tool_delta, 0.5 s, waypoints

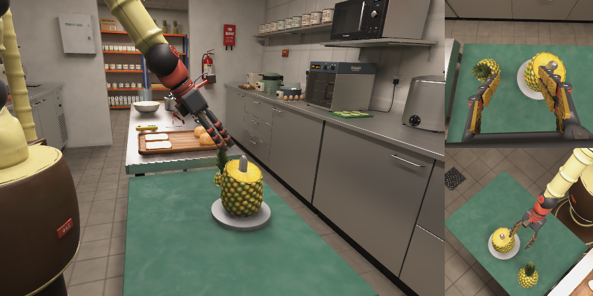R -1 237 758, 55 82 17, 34 -4 -94, 80. Camera 1299, 1 33 94, 100 -2 0

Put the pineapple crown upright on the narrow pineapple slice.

R486439518535509442500
